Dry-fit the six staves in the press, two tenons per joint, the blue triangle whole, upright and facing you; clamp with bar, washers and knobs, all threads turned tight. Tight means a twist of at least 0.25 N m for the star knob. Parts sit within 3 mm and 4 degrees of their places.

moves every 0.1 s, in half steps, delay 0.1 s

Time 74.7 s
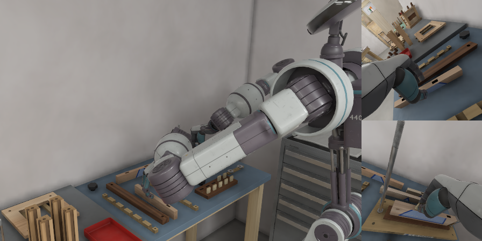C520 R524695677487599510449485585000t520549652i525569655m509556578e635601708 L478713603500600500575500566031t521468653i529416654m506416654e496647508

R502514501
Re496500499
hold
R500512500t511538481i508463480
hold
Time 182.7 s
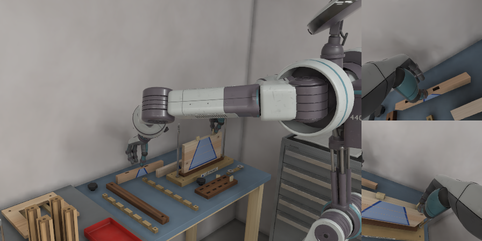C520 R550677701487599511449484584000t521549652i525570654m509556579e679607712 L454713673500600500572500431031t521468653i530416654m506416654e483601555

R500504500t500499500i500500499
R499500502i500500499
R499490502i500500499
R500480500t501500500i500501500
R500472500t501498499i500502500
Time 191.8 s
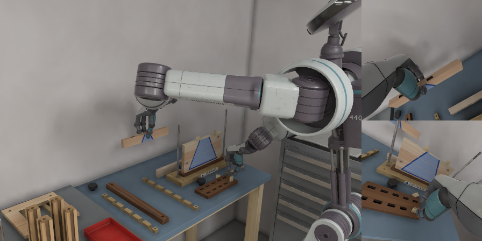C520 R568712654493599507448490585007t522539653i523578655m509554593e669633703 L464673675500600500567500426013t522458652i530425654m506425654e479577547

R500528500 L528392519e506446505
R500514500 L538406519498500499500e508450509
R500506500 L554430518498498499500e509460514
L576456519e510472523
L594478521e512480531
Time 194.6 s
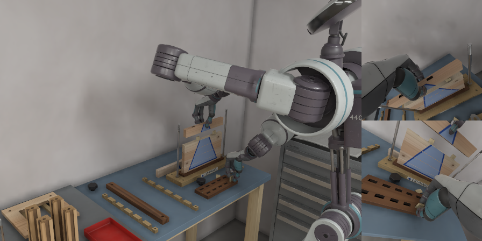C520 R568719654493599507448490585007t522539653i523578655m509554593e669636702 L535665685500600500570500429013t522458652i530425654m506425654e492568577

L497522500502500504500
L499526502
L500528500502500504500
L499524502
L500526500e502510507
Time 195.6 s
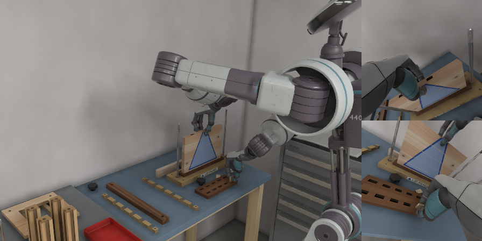C520 R568719654493599507448490585007t522539653i523578655m509554593e669636702 L534675685497600502570504429013t521458652i530425654m506425654e492575579

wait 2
Rt500503500i500498500 Lt502479493i500514495m500508497
Rt500506500i501495500 Lt500493498i500505499m500503499
Lt500501500i500499500m500499500
Rt500505500i501495500 L500508500
Rt500505500i500495500 Li500499500m500499500
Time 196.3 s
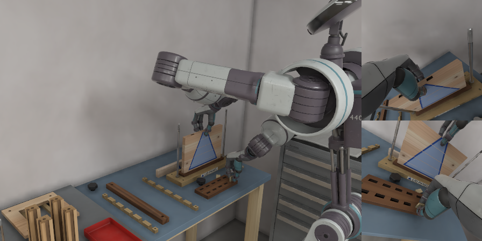C520 R568719653493599507448490585000t522543654i524574655m509554593e669636702 L534675685497600502570503429015t521459652i530424654m506424654e492575579

Rt500505500i500495500 Lt500500499i500499500m500499500
Rt500507498i501494498 Lt500502500i500497500m500497500
Rt502521491i504479491m500500497 Lt500508500i500492500m500493500
Rt505535483i507466482m500499496 Lt500512501i500489500m500490500
Rt505539480i507462479 Lt500513501i500488501m500489501
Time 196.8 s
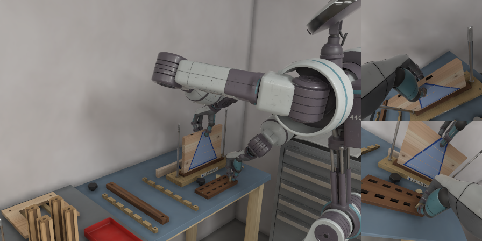C520 R568719654493599507448490585000t522547653i525570655m509554592e669636702 L534676685497600502570503429022t521463652i530420654m506420654e492576579

Rm500500496 Lt500509501m500492501
Rm500500496 L500500500m500495500
Rm500500496 Li500499500
Rm500500496
hold
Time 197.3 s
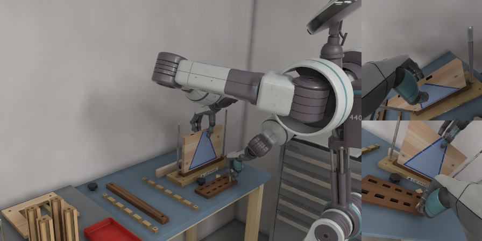C520 R568719654493599507448490585000t521549652i525569655m509554585e669636702 L534676685497600502570503429047t521476653i530408655m506408654e492576579

Rt506537481m500500496
hold
L500498500
Rm500501498 L500496500
L500494500
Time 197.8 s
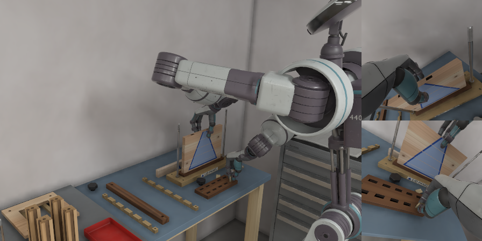C520 R568719654493599507448490585000t521549652i525569655m509554581e669636702 L534676685497600502570503429048t521476653i530408655m506408654e492575579

L500488500
R500498500 L498472499
L497454498e497468488
R500496500 L488438486e491454476
Rt508537482m500501499 L478428473e482450457
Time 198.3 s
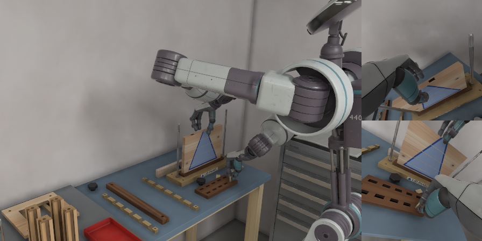C520 R568719654493599507448490585000t521549652i525569655m509555579e669636702 L534670685497600502570503429048t521476654i530408655m506408654e492572578

R500498500 L460428457e474452435
R498496499502500501500 L445426446e471452418
R498496499 L438430439e472456411
R498496499 L440432437e472462407
R500496500 L440434437e476464405
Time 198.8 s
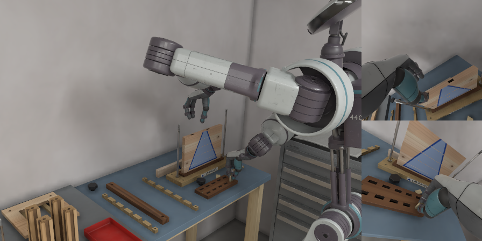C520 R568718654492599508448489585000t521549652i526569655m509556578e669636702 L523651674497600502570504429048t521476654i530408655m506407654e486559561

R499494502 L440430437e482462401
R499492502 L440430437e486466399
R500490500 L440432437e490472400
R497484500 L440434437e493476402
R497478500 L438438439e497480408
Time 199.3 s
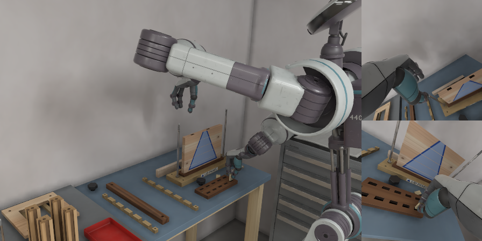C520 R568716654492599508448489585000t521549652i526569655m509556578e669635703 L508633657497600502570504429048t521476654i530408655m506407654e481551534

R497474500 L442464441498492499500e498492423
R495470504 L446490445498484499500e499504442
R491466506 L453532452498472499500e496518469
R484458508 L457566458498464499500e493528492
R478452509 L459592462498458499500e491538508
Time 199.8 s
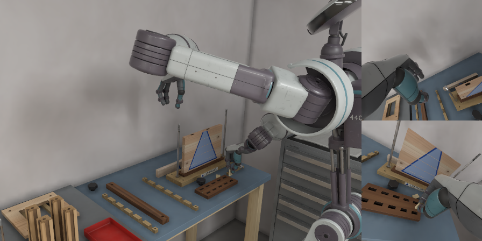C520 R567709654492599508448489585000t521549652i526569655m509556578e668632704 L493627642498600502578503437048t521476654i530408655m506407654e480550516

R468442513 L458596463499456502500e491540516
R452426521 L459596462499454502500e491540518
R440420523 L463600460500454500500e492546521
R431410528 L462596461500454500500e492546521
R431410528 L462598461500454500500e493548522
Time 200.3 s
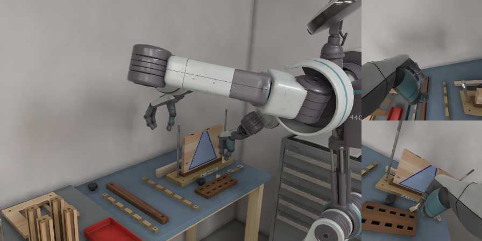C520 R557692658492599508448489585000t521549652i526569655m509556578e661624707 L483651631498600500596502472048t521476654i530408655m506407654e478561518

R431412528498498499500 L460600460498456499500e494550521
R430412530t509537481i507463479 L462596461500456500500e496550519
R430416530 L462596461500456500500e496552519
R428426529 L463598460500456500500e497556520
R423442532500500503500 L460594460500454500500e498554519
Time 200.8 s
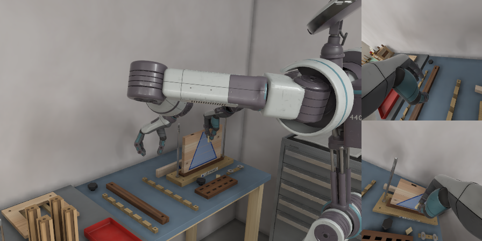C520 R538669666493600507447490584000t521548652i525569654m509556578e649612709 L473677621499600500599501513048t521476654i530408655m506407654e476574523

R422462531 L460594460500454500500e501554518
R437486528 L462598461500456500500e501558518
R456494519 L462594461500456500500e502558517
R478502509 L463590462500458500500e504556515
R494500505 L468580466500462500500e506550512
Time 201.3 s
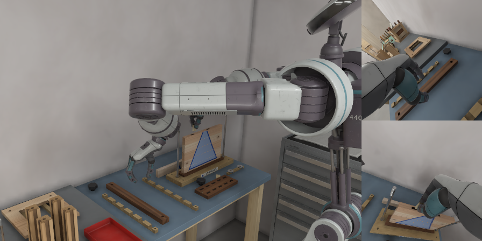C520 R521661673493600507447490584000t521548652i525569654m509556578e638607708 L462702610500600500586500552048t521476654i530408655m506407654e476589527

L476560475502470501500e506538509
R503500500 L486540482502480501500
L494520491
hold
hold
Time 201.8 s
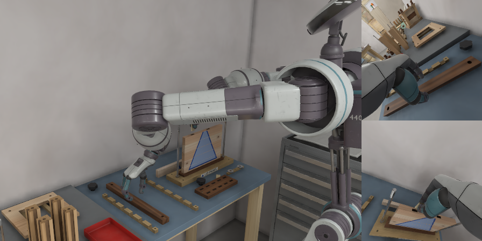C520 R520661673492599507447490584000t521548652i525569654m509556578e638607708 L457716604500600500571500570048t521476654i530408655m506407654e478598529

hold
L500502500
hold
R498506499
R501518496503498500500
R501522496504498501500
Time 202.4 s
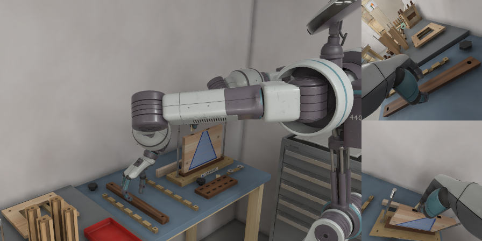C520 R520661673492599507447489584000t521548652i525569654m509556578e638608708 L457716604500600500571500570048t521476654i530408655m506407654e478598529

R500512497
hold
hold
hold
hold
R500506500
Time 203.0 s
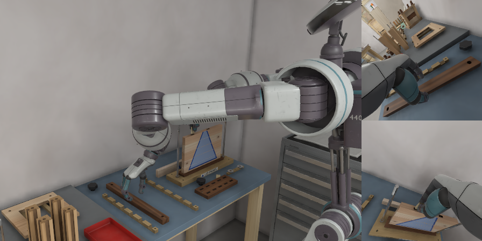C520 R520664673492599509447488584000t521548652i525569654m509556578e638609707 L457716604500600500571500570048t521476654i530408655m506407654e478598529

R500510500502498501500
R500510500
R500508500
R500508500
R500510500
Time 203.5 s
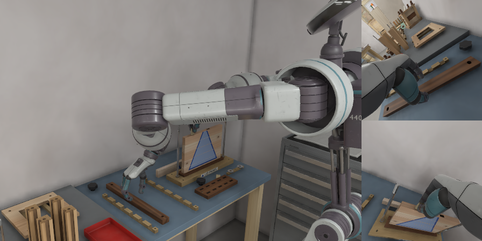C520 R520665673491599510446487583000t521549652i525569654m509556578e638610707 L457716604500600500571500570048t521476654i530408655m506407654e478598529

R500514500
R500516500
hold
Rt510537482i508463480
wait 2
R500510503500496497500
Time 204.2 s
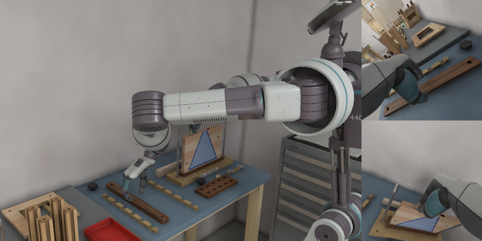C520 R520666672491599510446487583000t521549652i524569654m509556578e638611707 L457717604500600500571500570048t521476654i530408655m506407654e478598530

R498510503500494497500
R499510502500502500500e496498499
R500510497500512500500
R502510497498512499500
R503510500498504499500
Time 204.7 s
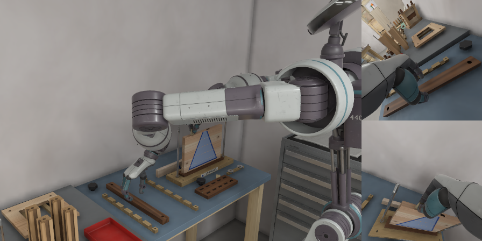C520 R520666672491599510448487585000t521549652i524569654m509556578e637610707 L457716604500600500571500570048t521476654i530408655m506407654e478598530

R503510502501492498500
R502510504501486498500
R499510504498488499500
R498510503498496499500
R499512502500504500500
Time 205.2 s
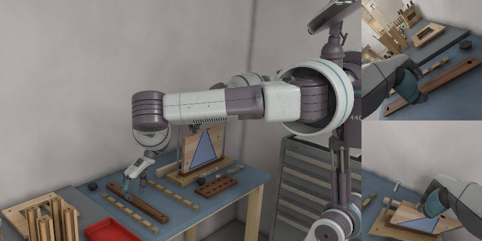C520 R520666673491599509443487581000t522549652i524569654m509556578e639610707 L457716604500600500571500570048t521476654i530408655m506407654e478598529

R500512500500508500500
R501514498
R500516500
R502516501
hold
hold
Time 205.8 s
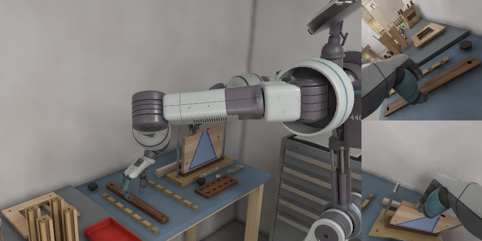C520 R520667672490599510446486583000t522549652i524569654m509556578e638611707 L457716604500600500571500570048t521476654i530408655m506407654e478598530

hold
R499512502t505519493i504480492
R499510502t501500500i500499500
R500506500t500499500i499500500
R500498500i499500500
R500484500t500500499i500500499e497484500
R500476500t500500499i500500499
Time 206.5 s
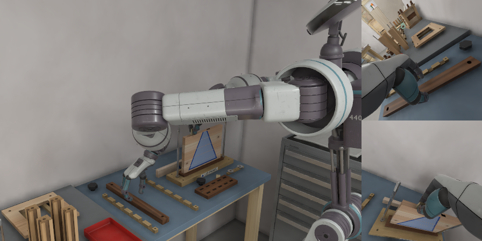C520 R520667672491599510446487583000t521546653i524572655m509556578e638611707 L457716604500600500571500570048t521476654i530408655m506407654e477598529

R500470500t500496499i499504499m500500501
R503474500t500494500i499506500m500500502
R500484500t500494501i499505501m500499509
Rt500497501i500501501m500499506
Rm500499509
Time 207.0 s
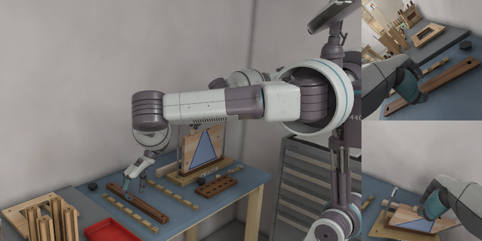C520 R520660672491599510446487583005t521541652i524577655m509555581e638608708 L457716604500600500571500570048t521476654i530408655m506407654e478598529

Ri500499500m500500507
R500500500t501507501i505497500m500500502
Rt503517497i506482493
hold
Ri501486494
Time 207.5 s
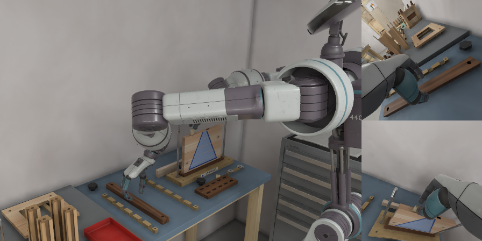C520 R520660672491599510446487583000t522546653i528571654m509554589e638608708 L457716604500600500571500570048t521476654i530408655m506407654e478598529

Rt501507498i500492496
hold
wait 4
R503508502
R505516504
R505524504
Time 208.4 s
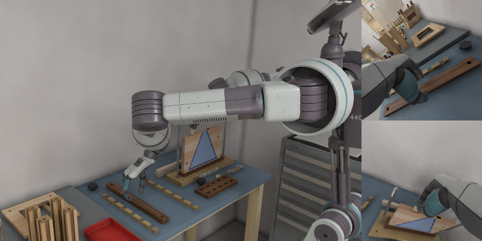C520 R520661673491599510446487583000t523550652i530564651m509554588e638608708 L457716604500600500571500570048t521476654i530408655m506407654e478598530

R500526503
R500528500i499490496e498508499
R502536501i499484492
R500542503t502512496i499479489
R502548501t503519493i498479488
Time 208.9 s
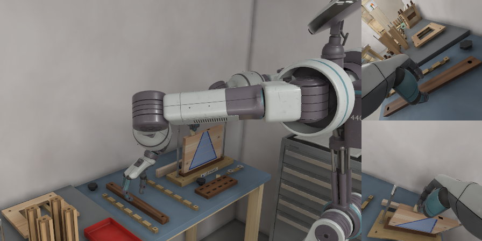C520 R520664673490599510446486583000t523549653i532563650m509554588e639609707 L457716604500600500571500570048t521476654i530408655m506407654e478598530

Rt505526490i498479488
R502530501
Rt507526490
Ri501478487
hold
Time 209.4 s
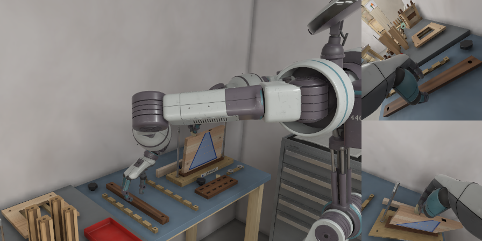C520 R520667673490599510446487583000t520551652i528564651m509554588e639611707 L457717604500600500571500570048t521476654i530408655m506407654e478598530

hold
hold
hold
R502512504t505515494i502493497
R502510504t501504498i501499499 L499500502
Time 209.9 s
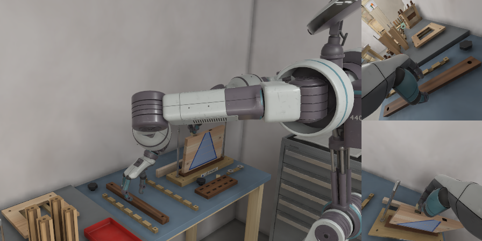C520 R520668673490599510446487583000t521554651i528566651m509554588e639611707 L457716604500600500571500570048t521476654i530408655m506407654e478598529

R500504503t499497500i500502500
R500500500t498493501i500501500
R500496500t498493501i500502501
R502494501i500502501
Rt500496500i499504500
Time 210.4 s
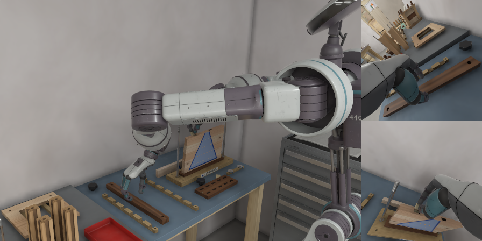C520 R520667673491599510446487583000t520550651i530569652m509554588e639611707 L457716604500600500571500570048t521476654i530408655m506407654e477598529

R500498500i499503500
R501492498
R505482494498496499500i499500500
R520474480498484499500t501498501i499501501m500500501e522476511
R536476465500470497500t501493502i497504502m500500503e544472515
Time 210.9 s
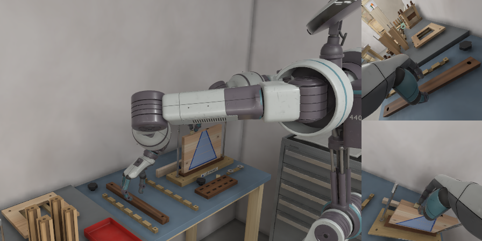C520 R521664672491599509444487582000t520547651i528573652m509554588e639610708 L457716604500600500571500570048t521476654i530408655m506407654e477598529

R554494455498454496500t501492502i497505502e571480518
R564518455496442495500i497504501m500500503e593490520
R563552472495436494500i498502501e606500515
R554574495495434494500i498500500e607502510
R546588515495434494500i499500500e599498504
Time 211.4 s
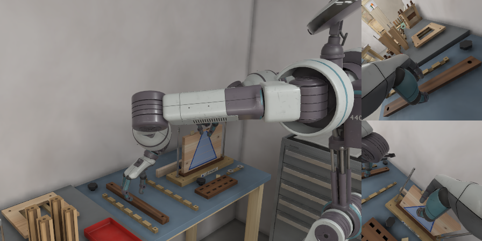C520 R536668663493600504412492548007t521539653i524578655m509554592e657606712 L457716604500600500571500570048t521476654i530408655m506407654e478598529

R546602522495434494500e583496502
R543604522496434495500e560490503
R542604524498434496500e533480502
R540598523498438496500
R536588522498444496500e482458507
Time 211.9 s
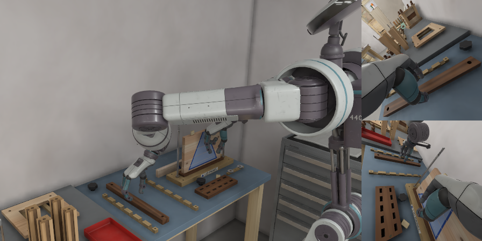C520 R547694668498600500401498490007t521539653i523578655m509554592e675603713 L457716604500600500571500570048t521476654i530408655m506407654e477598529

R527572518498456496500e468458506
R518548513500470497500e469470504
R510524507501484498500e483484502
hold
hold
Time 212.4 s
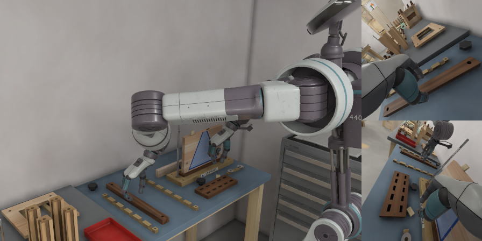C520 R553707671500600500408500462007t521539653i523578655m509554592e670596714 L457717604500600500571500570048t521476654i530408655m506407654e478598529

hold
hold
hold
R498502499
R498502499
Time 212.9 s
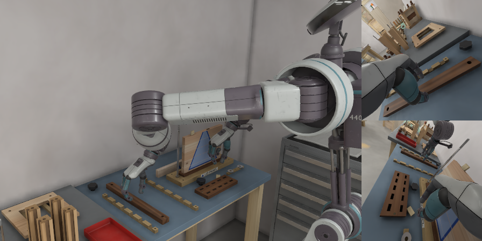C520 R553707671500600500408500462007t521539653i523578655m509554592e670596714 L457716604500600500571500570048t521476654i530408655m506407654e478598529

hold
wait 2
Rt500495501i499506502
Rt500481503i498522503
Rt500463502i498538501
Rt500457499i499542497
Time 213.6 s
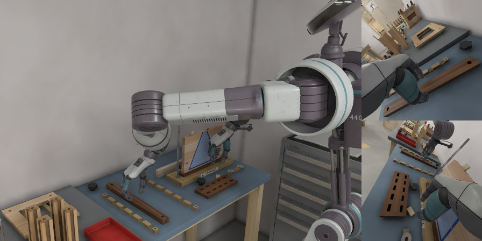C520 R553707671500600500408500462026t521527655i522592657m509554592e670596714 L457716604500600500571500570048t521476654i530408655m506407654e478598529

Rt500466496i500530495
Rt501481496
hold
hold
R500504500t500505501i500499500
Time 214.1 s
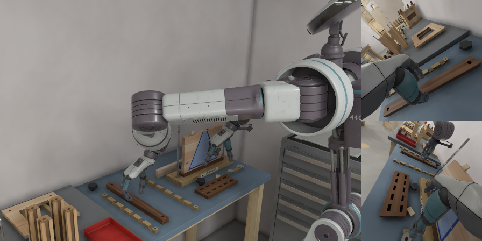C520 R553707671500600500408500462085t522486652i521630653m509554592e670596714 L457716604500600500571500570048t521476654i530408655m506407654e478598529

R500508500t500509501i500496501
R500514500t500511501i500493502
R500518500t500511500i500491501
R500520500t500511500i500489501
R500520500t500511500i500489500
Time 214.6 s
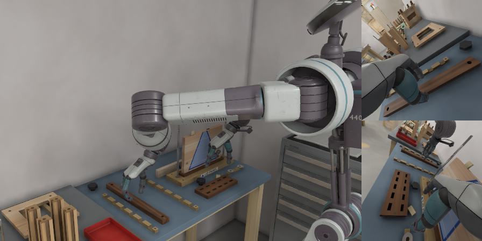C520 R553710671500600500408500462066t522500653i521620655m509554592e669597714 L457716604500600500571500570048t521476654i530408655m506407654e478598529

R500520500t500510500i500490500
R500522500t500510496i500490500
R500520500t501511488i500489494
R500520500t502511483i501489489
R500520500t502507484i502490484
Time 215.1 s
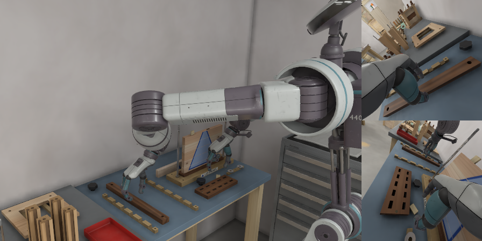C520 R553716671500600500408500462039t523518646i522601651m509554592e668600714 L457716604500600500571500570048t521476654i530408655m506407654e478598529

R500522500t501506491i503492486
R500522500t500506497i502492492
R500520500t500510497i500495502m500500499
R500520500t500499499i500501499m499500501
R500518500t500499500i500499498e491504498
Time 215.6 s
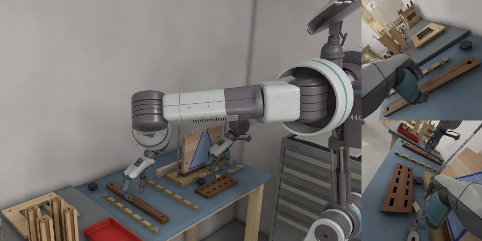C520 R553721671500600500408500462021t524530633i524589638m509554592e666604713 L457716604500600500571500570048t521476654i530408655m506407654e478598529

R500514500t500499501i500501497m500500501
R499506502i500498499
Rt501509498i502489497m500500498
R502502501t501500500i500499500m500500499
Rt500498500i500501501m500500501
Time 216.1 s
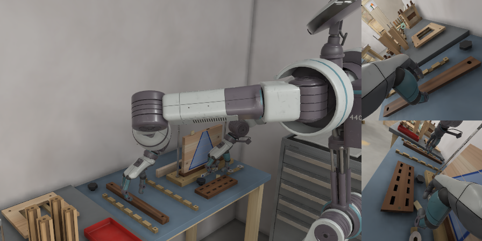C520 R553724671500600500408500462016t525532632i526583634m508554592e665605713 L457716604500600500571500570048t521476654i530408655m506407654e478598529

Rm500500501
hold
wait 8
R500498500
hold
hold
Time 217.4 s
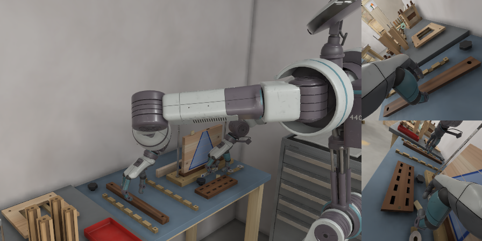C520 R553724671500600500408500462022t524529633i525587635m508554593e665605713 L457716604500600500571500570048t521476654i530408655m506407654e478598529

hold
R501504498
R501508498
R501514498
R501520498
R501522498
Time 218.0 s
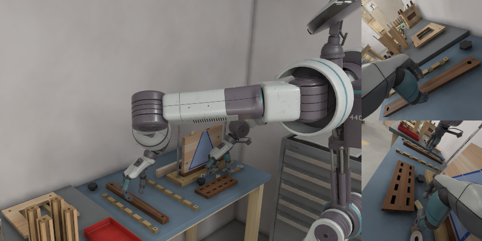C520 R553725671500600500408500462022t524529633i525587635m508554593e665606712 L457716604500600500571500570048t521476654i530408655m506407654e478598529

R501522498
R500516500
R500510500
R500506500
hold
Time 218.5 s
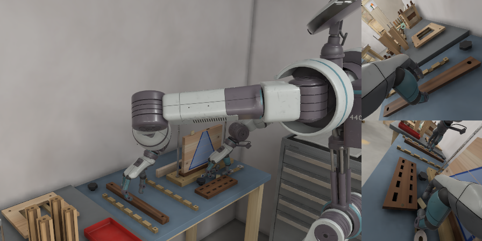C520 R553729671501600500408501462022t524528633i525587635m508554593e664608712 L457716604500600500571500570048t521476654i530408655m506407654e478598529

hold
hold
Rt500502501i500498500
Rt500505500i501495500
hold
Ri501495500
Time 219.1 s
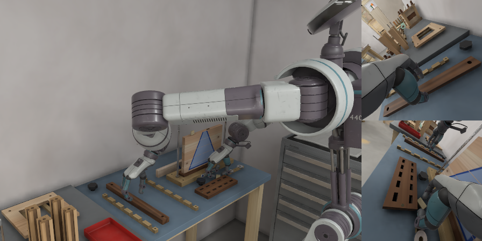C520 R553729671501600501408501462020t524529634i525585635m508554593e664608712 L457716604500600500571500570048t521476654i530408655m506407654e478598530

Rt500502500i500495500
Ri500495500
Rt499502500i500495500
Rt500503500i501495500
Rt500504500i501495500
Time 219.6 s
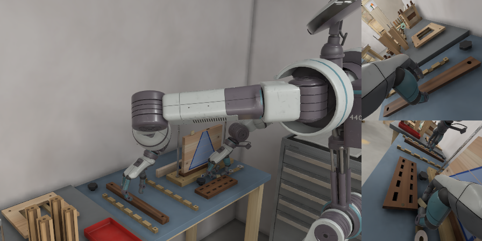C520 R553730671500600500408500462011t524534633i526577635m508554593e664609712 L457716604500600500571500570048t521476654i530408655m506407654e478598529

Rt500499500i499500500
Rt500502499i500499499m500500499
Ri500498499m500500496
Rt500503499
Rt500503499i500496499m500500496
